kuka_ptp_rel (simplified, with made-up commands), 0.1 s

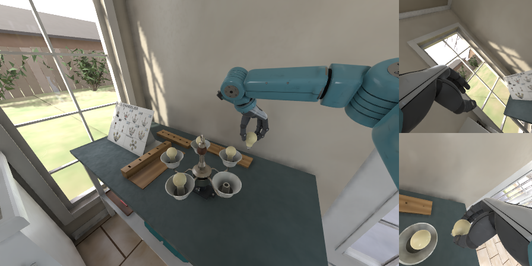R joints 138 39 -119 88 89 -111 129, 547 -350 283, 0 0 -100, -2 -100 0, 37, tips 16 19 124, 22 70 125, 5 71 125. L joints 154 43 -62 39 70 -88 -7, 534 472 699, 57 0 -82, -82 0 -57, 30, tips 16 -24 124, 21 -69 125, 4 -69 125. Torso joints 214. Base. Head -18 28. Camera 195 -29 535, 83 -28 -48, -31 -95 0

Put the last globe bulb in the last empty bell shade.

R: PTP_REL {A1 0.56, A2 1.22, A3 0.43, A4 3.22, A5 -1.08, A6 1.08, A7 -1.67}
R: GRIP(21.6)
L: PTP_REL {A1 0.03, A2 0.04, A3 0.00, A4 0.12, A5 0.00, A6 -0.05, A7 0.06}
